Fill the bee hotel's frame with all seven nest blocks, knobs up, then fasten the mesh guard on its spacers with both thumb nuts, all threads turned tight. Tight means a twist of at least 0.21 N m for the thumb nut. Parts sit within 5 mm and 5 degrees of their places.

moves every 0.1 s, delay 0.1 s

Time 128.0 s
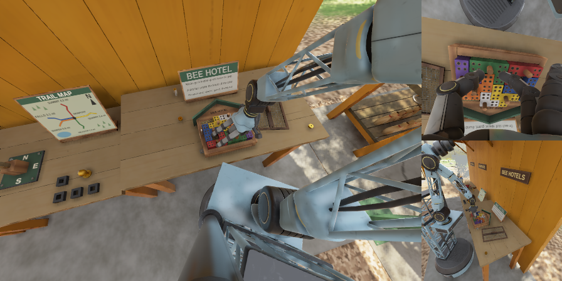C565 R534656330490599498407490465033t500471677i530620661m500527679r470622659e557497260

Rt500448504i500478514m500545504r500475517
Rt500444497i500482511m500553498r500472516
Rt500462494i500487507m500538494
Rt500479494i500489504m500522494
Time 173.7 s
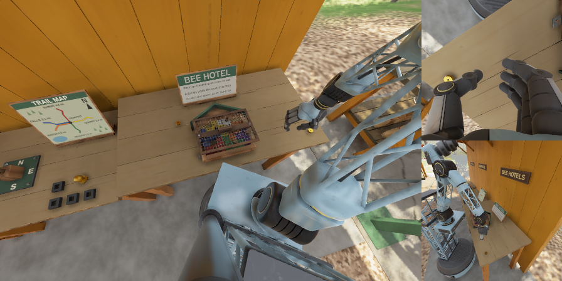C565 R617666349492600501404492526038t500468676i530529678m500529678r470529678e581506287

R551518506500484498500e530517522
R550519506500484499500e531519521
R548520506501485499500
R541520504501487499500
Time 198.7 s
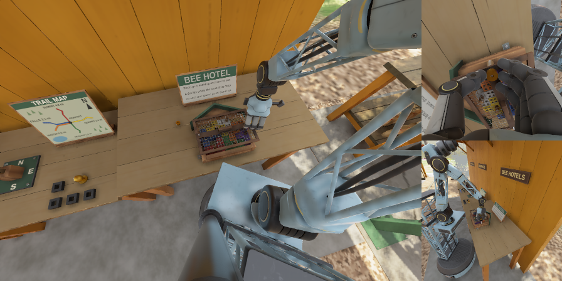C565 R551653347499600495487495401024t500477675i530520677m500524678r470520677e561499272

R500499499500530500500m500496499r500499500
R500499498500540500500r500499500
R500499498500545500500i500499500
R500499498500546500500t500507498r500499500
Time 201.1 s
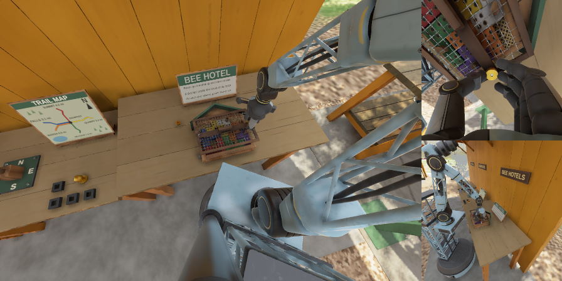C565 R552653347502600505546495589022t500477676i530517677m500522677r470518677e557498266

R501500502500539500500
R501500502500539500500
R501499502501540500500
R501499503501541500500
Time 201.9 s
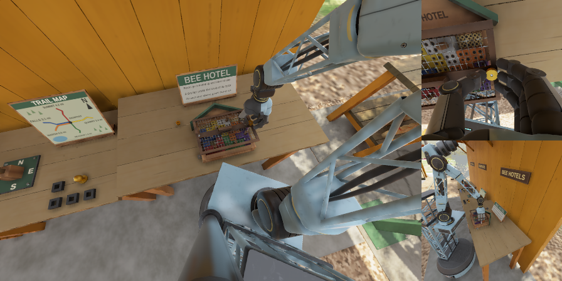C565 R551653347504600500600496491022t500477676i530517677m500522677r470518677e555499269

R502500501500545500500
R502500501500546500500
R502500501500547500500
R502500500500547500500t500507498m500498500
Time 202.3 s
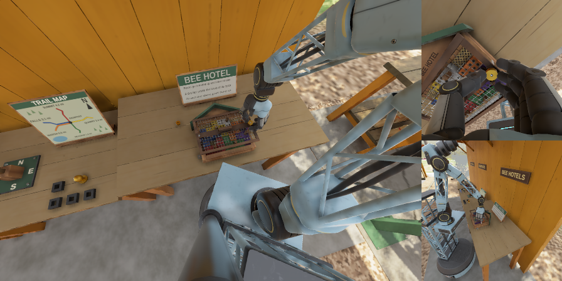C565 R551653347503600497579496438022t500477676i530517677m500522677r470518677e555499270

R503499500500543500500t500503499m500499500
R502500500500536499500t500499500m500499500
R502499499500513499500i500501500m500501500r500501500
R501498499500486500500t500499500
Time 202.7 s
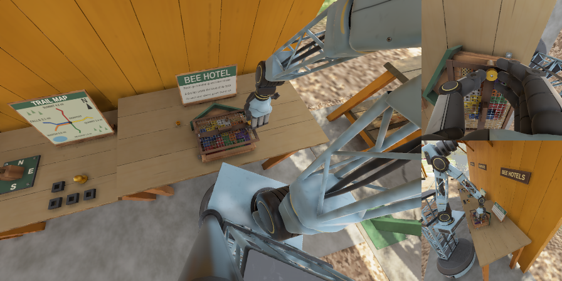C565 R551653347501600496534495406024t500476676i530517677m500522678r470518677e554499271

R501498500500467500500t500499500i500502500m500502500r500502500
R500499500500458500500t500498500i500503500m500503500r500503500
R500499499500456500500t500494500i500508501m500506500r500508501
R500498499500456500500t500491499i500510501m500508500r500510501
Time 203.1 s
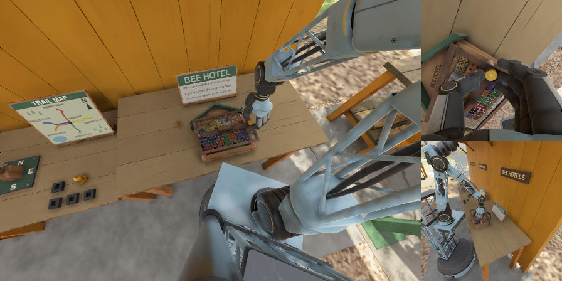C565 R552652347503600497575495434029t500473676i530520677m500525678r470520677e555499270

R500498500500456500500i500509501m500505500
R500498501500456500500t500497499r500505500
R501499500500458500500
R500499500500459500500t500501500
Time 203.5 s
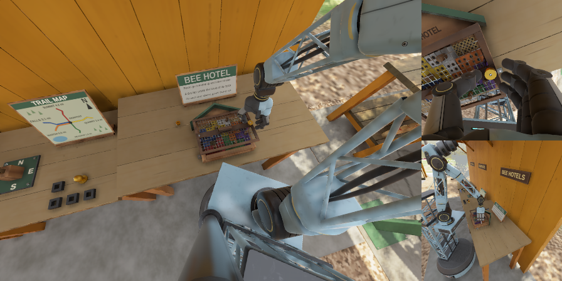C565 R552652347505600500600495500041t500466675i530529678m500531678r470530678e556498267

R500499500500459500500i500501500r500501500
R500499500500460501500
R500500500500461501500
R500500500500461500500
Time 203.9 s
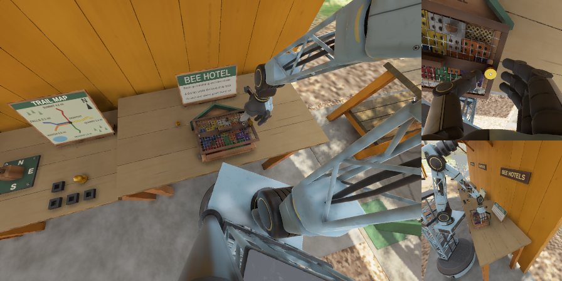C565 R552651347504600503587495550041t500467675i530530678m500531678r470530678e556498266

R500500500500461500500
R500500500500462500500
R500500500500463500500
R500500500500463500500
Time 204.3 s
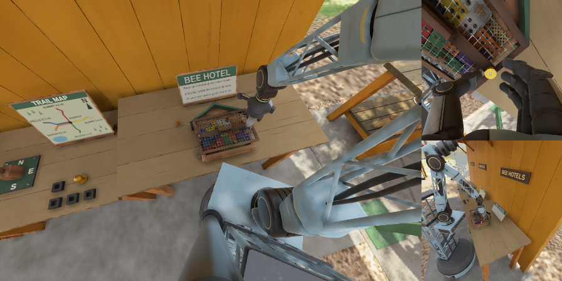C565 R551651347502600505546495589041t500467675i530530678m500531678r470530678e557498265

R500500500500463500500
R501500500500463500500
R500500500500463500500
R500500500500463500500
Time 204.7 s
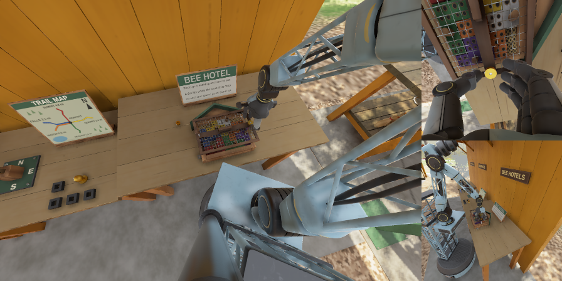C565 R552651347499600506492494600041t500467675i530530678m500531678r470530678e558498264

R500500500500463500500
R500500500500463501500
R500500499500462500500
R500500500500462500500
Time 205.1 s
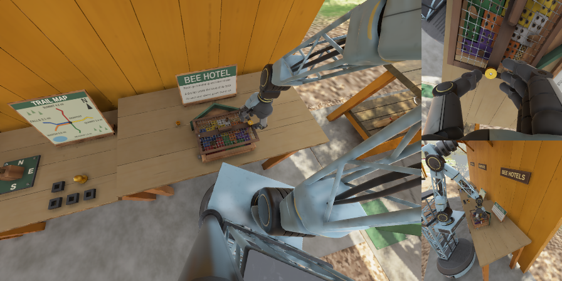C565 R551651347496600505441494581041t500467675i530530678m500531678r470530678e558498265

R500500500500462500500
R500500500500461500500t500503500i500498500m500498500r500498500
R501500500500461500500t500502500i500499500m500499500r500499500
R501500500500461500500t500500501
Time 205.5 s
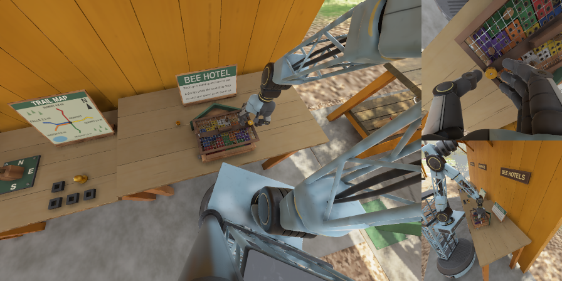C565 R551651347495600503407494536039t500468675i530530678m500530678r470530678e559498266

R500500500500459500500t500500501
R500500499500458500500t500503500i500498500m500498500r500499500
R500501500500457500500t500502500i500499500
R500502500500457500500t500503499i500499500m500499500e498501506
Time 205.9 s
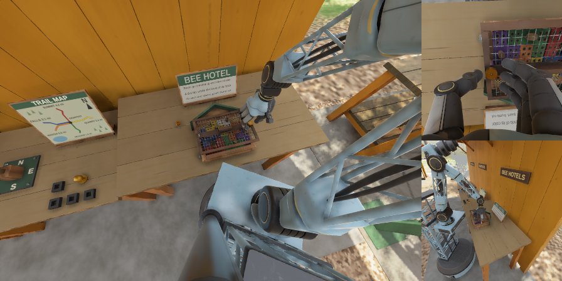C565 R551652347494600499403494476037t500469676i530529678m500529678r470529678e560498268

R500501500500456500500t500501500r500501500
R500501500500455500500t500504500i500497500m500497500r500497500
R501501500500454500500t500505500i500495500m500496500r500496500
R501502500500455500500m500496500
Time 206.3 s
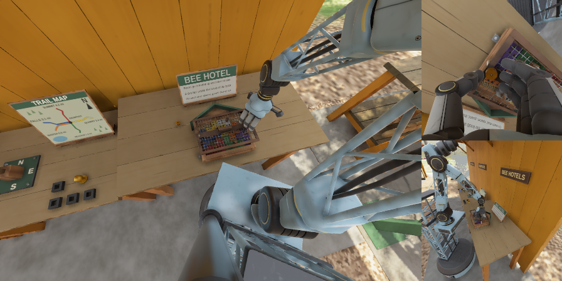C565 R552652347496600496438495422032t500472676i530527678m500527678r470528678e560499270

R499502500500460500500t500505500i500495500m500496500r500496500
R500501500500469500500i500496500m500496500r500496500
R500500500500483500500t500499500m500496500r500496500
R500500499t500501499i500501500m500499500r500501500
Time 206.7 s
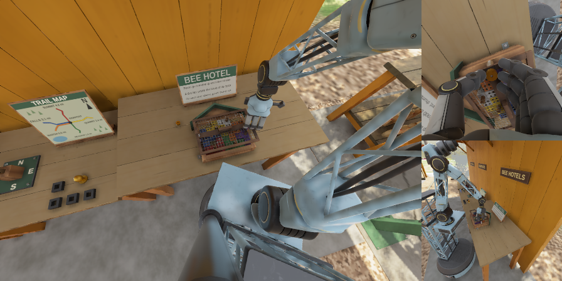C565 R552653347499600495486495401024t500476676i530521678m500523678r470523678e560499272

Rt500505498i500500499r500500499
Rt500508497i500498499m500498499r500499499
R500500500500504500500t500507498i500498499r500499500
R499500500500517500500t500504499i500499500m500498499
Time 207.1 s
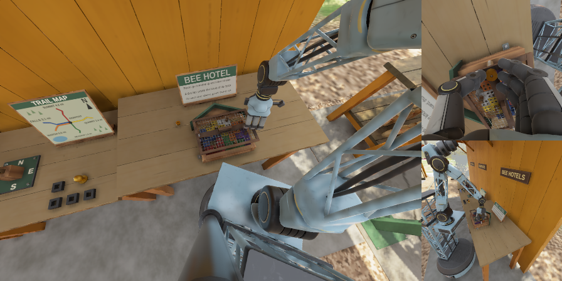C565 R552653347499600495487495401024t500476675i530520677m500523678r470522677e560499272

R499499499500530500500t500504499
R500499499500539500500t500504499m500497499
R501500499500544500500t500506499i500499500r500499500
R500500499500546500500t500507498m500497499
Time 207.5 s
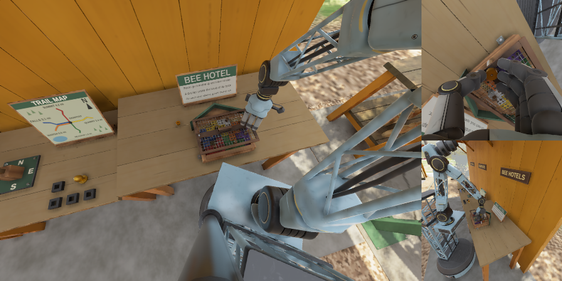C565 R551653347496600496445495417023t500477675i530520677m500523678r470522677e560499271

R500500499500546500500t500506498
R500500499500545500500t500507498i500498500m500496499r500498500
R500500499500544500500
R499500499500544500500
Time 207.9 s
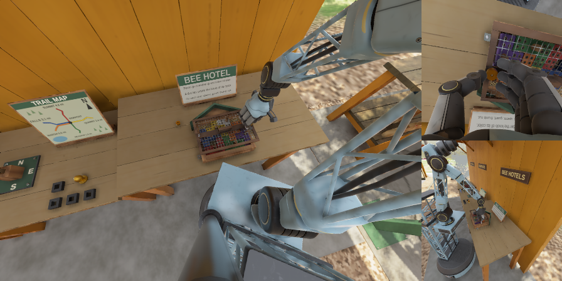C565 R552653347494600500403494476022t500478675i530518677m500523678r470520677e559499269

R499500499499543500500m500495499
R499500500499541500500
R499500500500540500500
R499500500501540500500
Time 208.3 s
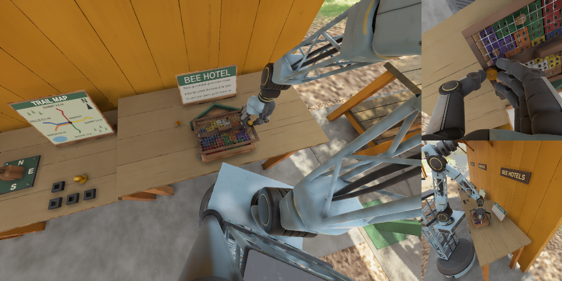C565 R551653347495600501405494530022t500477675i530518677m500522678r470520677e559498268

R499500500500539500500
R499500501500539500500
R499500501500538500500
R499499501500538500500
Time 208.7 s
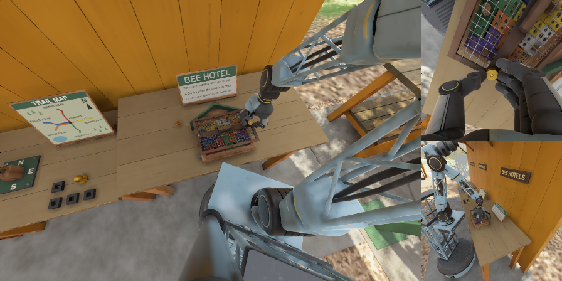C565 R552653347496600504436494577022t500477675i530518677m500522678r470519677e558498267

R499500501500538500500
R499500501501538500500
R500500502501537500500
R500500502500537500500
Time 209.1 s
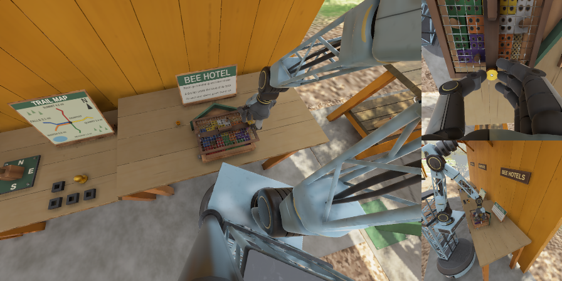C565 R551653347499600506486494599022t500477676i530518677m500522678r470519677e557498266

R500500502500537500500
R500500502500538500500
R500500502500538500500m500496499
R501500502500538499500
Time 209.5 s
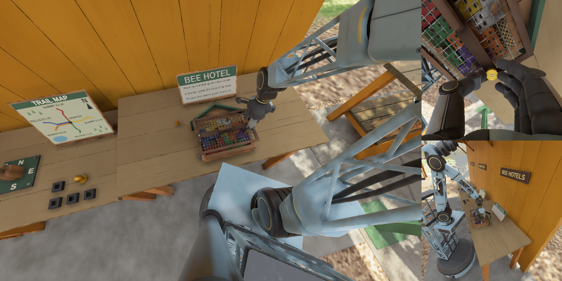C565 R551653347501600505540495592022t500477676i530518677m500522678r470519677e557498266

R501499502500538499500
R501500502501539500500
R501500502501540500500
R501499502500540500500
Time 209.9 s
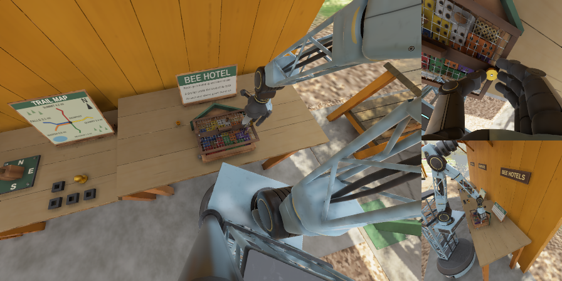C565 R551653347504600503587495549022t500477676i530518677m500522678r470519677e556498267

R502500502500541500500t500507498
R502500501500542499500
R502499501500543499500
R502500501500544500500t500507498m500497499
